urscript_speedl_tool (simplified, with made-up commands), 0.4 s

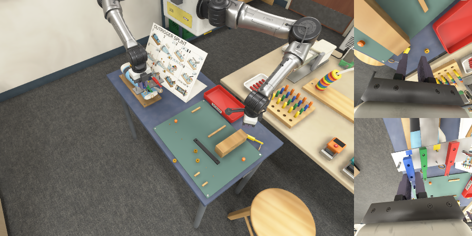R -178 756 775, 0 100 0, 81 0 58, 13. L 328 823 584, 6 99 11, 27 -12 96, 26. Base. Camera 927, 0 80 60, 100 1 0

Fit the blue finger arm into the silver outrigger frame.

right: speedl(in_tool([0.000, 0.000, 0.000, 0.00, 0.00, 0.00]), a=5)
right: rq_move(254)
left: speedl(in_tool([-0.133, -0.030, 0.100, 0.33, 0.03, 0.57]), a=5)
left: rq_move(183)
set_base([0.000, 0.000, 0.000])
